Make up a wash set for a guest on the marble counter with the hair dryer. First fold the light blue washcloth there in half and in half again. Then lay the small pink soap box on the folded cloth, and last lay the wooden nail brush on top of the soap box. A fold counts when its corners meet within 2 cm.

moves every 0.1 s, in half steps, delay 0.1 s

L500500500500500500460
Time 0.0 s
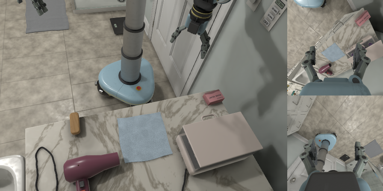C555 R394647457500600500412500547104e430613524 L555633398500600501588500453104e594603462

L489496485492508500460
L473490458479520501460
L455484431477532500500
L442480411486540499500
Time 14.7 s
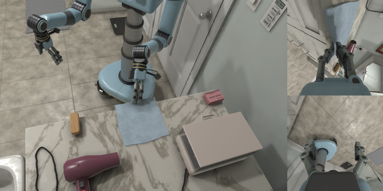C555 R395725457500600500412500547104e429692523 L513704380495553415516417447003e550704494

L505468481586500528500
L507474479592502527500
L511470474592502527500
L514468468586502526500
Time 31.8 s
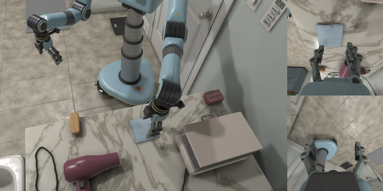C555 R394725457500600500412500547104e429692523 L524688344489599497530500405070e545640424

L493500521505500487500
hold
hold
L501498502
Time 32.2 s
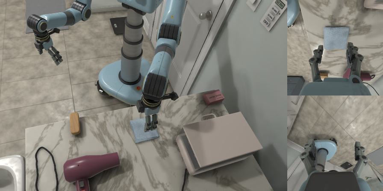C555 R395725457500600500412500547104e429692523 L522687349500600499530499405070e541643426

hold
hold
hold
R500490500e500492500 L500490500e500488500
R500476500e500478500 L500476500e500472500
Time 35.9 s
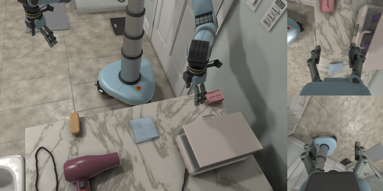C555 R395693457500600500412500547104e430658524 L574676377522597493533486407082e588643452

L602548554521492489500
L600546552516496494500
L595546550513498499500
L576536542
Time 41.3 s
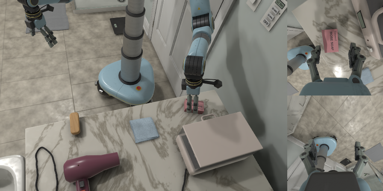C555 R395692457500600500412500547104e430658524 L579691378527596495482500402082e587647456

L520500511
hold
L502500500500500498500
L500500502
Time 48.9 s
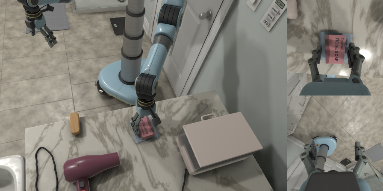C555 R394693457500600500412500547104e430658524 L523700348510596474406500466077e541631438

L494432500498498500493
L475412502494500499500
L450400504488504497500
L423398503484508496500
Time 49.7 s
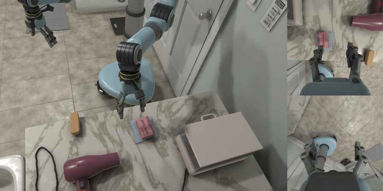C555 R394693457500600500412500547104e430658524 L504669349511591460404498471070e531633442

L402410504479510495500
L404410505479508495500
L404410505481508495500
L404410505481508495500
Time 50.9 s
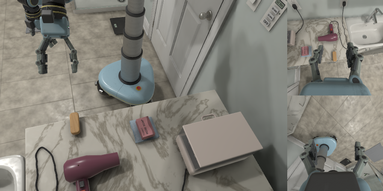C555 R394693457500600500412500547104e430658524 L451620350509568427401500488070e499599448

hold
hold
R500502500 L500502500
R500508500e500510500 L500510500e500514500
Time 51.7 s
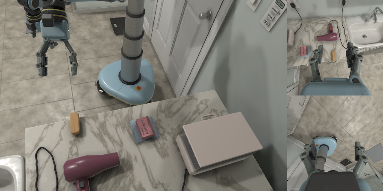C555 R395697457500600500412500547104e430664524 L451625350509568427401500488070e499606448

R500552500e500548502 L500552500e498556500
R500554500e501548502 L500554500e498556500
R502548500e500546500 L500548500e498554500
R501542502e500546500 L500542502e498550500
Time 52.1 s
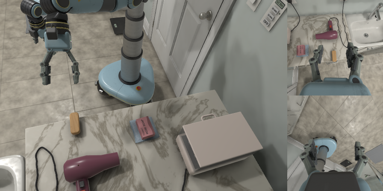C555 R394707457500600500412500547104e430671524 L451635350509568427401500488070e499615448

R501540502e500546500 L501542502e498550500
R500544500e500544500 L502544500e498552500
R500542500e499544498 L502544500e499550498
R500540500e499544498 L500540500e499548498
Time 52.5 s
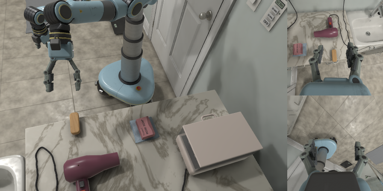C555 R395716457500600500412500547104e430681524 L451644350509568427401500488070e498625448

R500542500e499546498 L500542502e498550500
R500544502e499546498 L500542500e499550498
R501542502e499546498 L502542500e499552498
R502542500e500546498 L502542500e499552498
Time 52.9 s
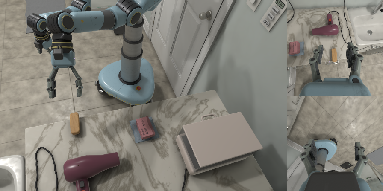C555 R394725457500600500412500547104e430690524 L451653350509568427401500488070e498636448

R502542500e500546498 L501542502e496552499
R500540500e499546498 L500540500e497550497
R500542502e499546498 L500542500e497552497
R500542502e499546498 L500542500e497552497
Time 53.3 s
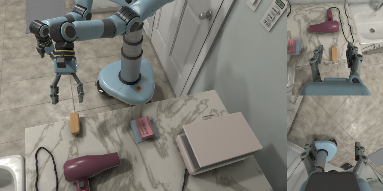C555 R395734457500600500412500547104e430699524 L451662350509568427401500488070e497647448

R501542502e499546498 L500542502e497552497
R500540500e499546498 L500542502e497552497
R500542500e499546498 L501542502e497554497
R500544500e499546498 L502542500e497554497
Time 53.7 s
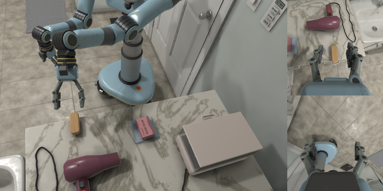C555 R394743457500600500412500547104e430711523 L451672350509568427401500488070e496660447

R502542500e499546498 L500540500e497552497
R502544500e499546498 L500542500e495552497
R502546500502500499500e499546498 L500540502e495552497
R501554502e499548498 L501540502e495554497
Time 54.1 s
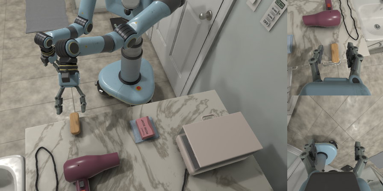C555 R395753457500600501412500547104e429721523 L451680350509568427401500488070e495671447

R503552505502500499500e500550500 L501536502e495552497
R502544507502500499500e500550500 L502528500e495548495
R501530504e499536498 L500518500e495534495
R501518502e499520498 Le497518497
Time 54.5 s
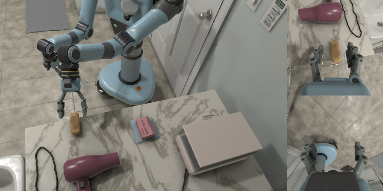C555 R395762458501600502412500547104e429728523 L451687350509568427401500488070e494679446

hold
L501498502
hold
hold
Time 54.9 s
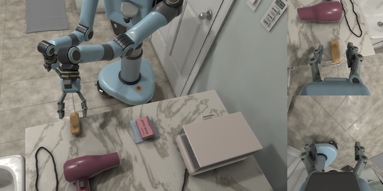C555 R395764458501600503412500547104e429731523 L451688350509568427401500488070e494681446

hold
L500516498506498501500
L501532496512496503500
R500500500 L500548494516492502500
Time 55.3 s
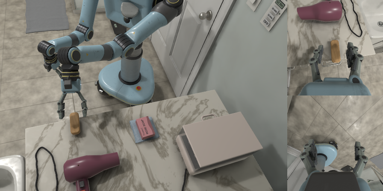C555 R395764458501600503412500547104e429731523 L451689350509569428401500487070e494681446

L497554495518492502500
L497546497518494502500
L499532498514496503500
L500516498
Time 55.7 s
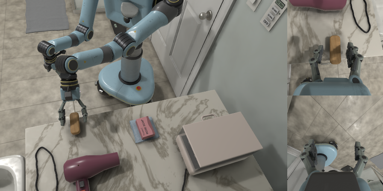C555 R395764458501600503412500547104e429731523 L451699349511577437402500482070e495675442

L500506500502498500500
hold
hold
L500498502500500500474
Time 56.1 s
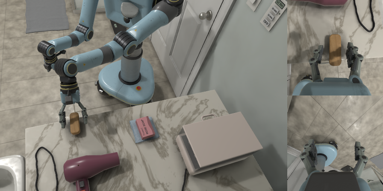C555 R395764458501600503412500547104e429731523 L451701348512579440402500480070e496672441

hold
hold
hold
hold
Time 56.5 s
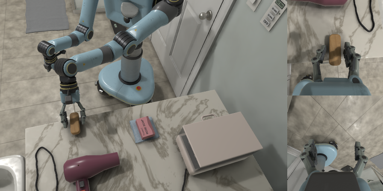C555 R395764458501600503412500547104e429731523 L450701348512579440402500480044e496672441

hold
L502500500500500500482
hold
hold
hold
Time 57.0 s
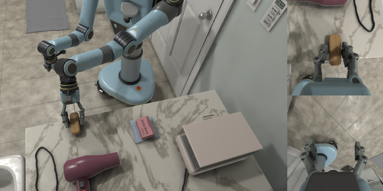C555 R395764458502600503412500547104e429731523 L451701348512579440402500480038e496672441

hold
hold
hold
hold
L506470501
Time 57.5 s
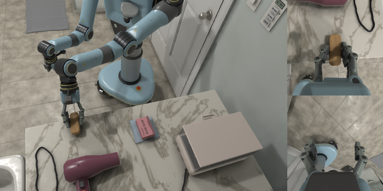C555 R395764458502600503412500547104e429731523 L451701348512579440402500480035e496672441

L516442502
L543422501
L570430501500498500500
L597452500500494500500
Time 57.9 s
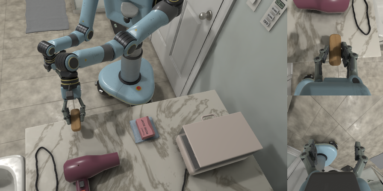C555 R395764458502600503412500547104e429731523 L454692349512579440402500481035e497672440

L610476499500490500500
L618492499500490498500
L618496499500490498500
L617496501500490498500
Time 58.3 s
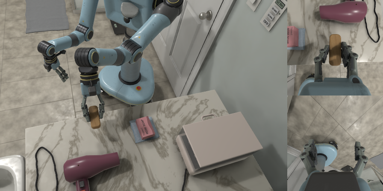C555 R395764458502600503412500547104e429731523 L475685348514579440403499476035e504683437

L617496501500490498500
L618496499500490498500
L618496499500490498500
L618502499500492500500
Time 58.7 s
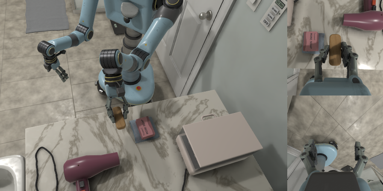C555 R395764458502600503412500547104e429731523 L501684348518579441405499470035e520693433

L612512499502494500500
L589520500
L558522500500498498500
L527516500
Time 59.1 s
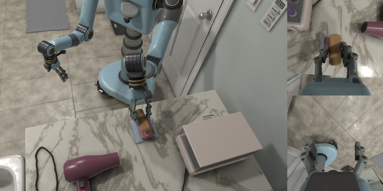C555 R395764458502600503412500547104e429731523 L520686348520579442406499466035e533698430

hold
hold
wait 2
L500500502
L500504502
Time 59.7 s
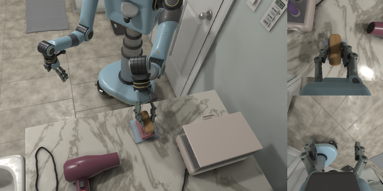C555 R395764458501600503412500547104e429731523 L523688348521579442406500466035e536700430

L501508502500498500500
L501512502
L501512502
L500512502
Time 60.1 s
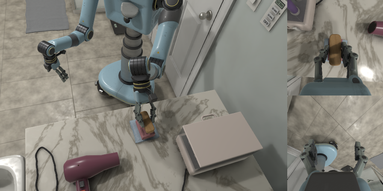C555 R395764458502600503412500547104e429731523 L523690348521579442406500465035e536701431

L500510502
L500510500
L500510500
L500498500
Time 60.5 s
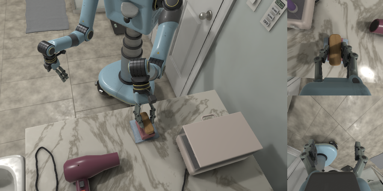C555 R395764458501600503412500547104e429731523 L523692348521579442406500465035e537702432

hold
hold
hold
hold
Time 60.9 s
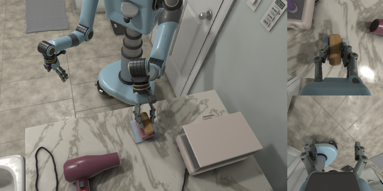C555 R395764458502600503412500547104e429731523 L523692348521579443406500465035e536702432

hold
L502500500500500500522
hold
hold
hold
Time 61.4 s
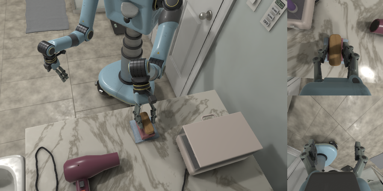C555 R395764458501600503412500547104e429731523 L523692348521579443406500465051e536702432

hold
hold
L500494502
L500484502
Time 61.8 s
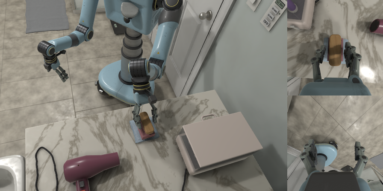C555 R395764458501600503412500547104e429731523 L523692348521579443406500465058e536702432

L500468502498500500500
L498456508490500498500
L496446517481498495500
L490434531473500491500
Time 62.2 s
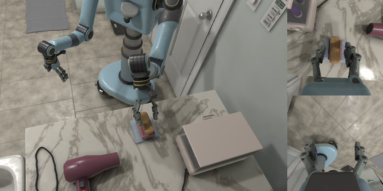C555 R395764458501600503412500547104e429731523 L523685349522576439406499465058e535700431

L487426542468500490500
L485430552464500489500
L484438556464498489500
L488452549470498488500
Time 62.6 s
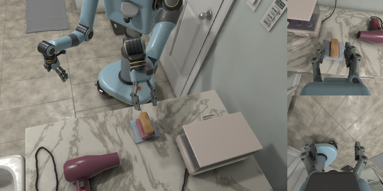C555 R395764458501600503412500547104e429731523 L520671358526559423406498466058e527704437

L491466535479498493500
L496484517
hold
hold
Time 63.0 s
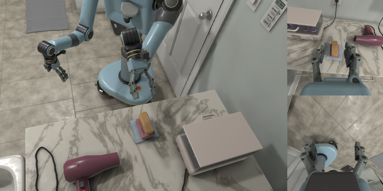C555 R395764458501600503412500547104e429731523 L519665364529548417406497465058e518708444

hold
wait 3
L501500502498500500500
hold
hold
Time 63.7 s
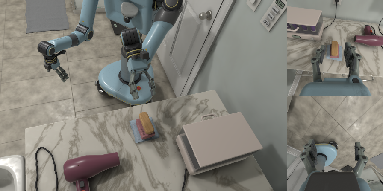C555 R395764458501600503412500547104e429731523 L519665364529548417406497465058e518708445

L500498500
hold
hold
hold
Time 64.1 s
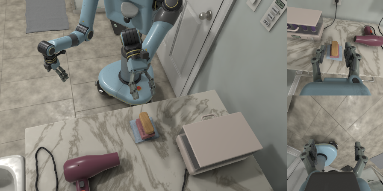C555 R395764458501600503412500547104e429731523 L518665364529547417406497465058e518708445

hold
hold
hold
hold
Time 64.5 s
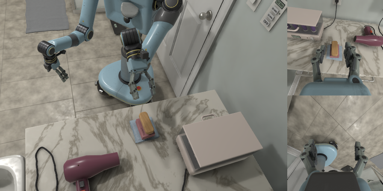C555 R395764458501600503412500547104e429731523 L518665364529547417406497465058e518708445

done
